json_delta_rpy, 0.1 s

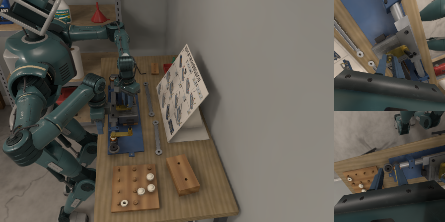R 281 -320 153, 0 0 -100, 0 100 0, 32. L 391 -117 104, 0 0 -100, -75 66 0, 17. Base. Camera 395 -1144 928, 13 75 -65, 99 -14 4

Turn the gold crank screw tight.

{"left": {"rotation": {"roll": 0.0, "pitch": 0.0, "yaw": 7.8}}}
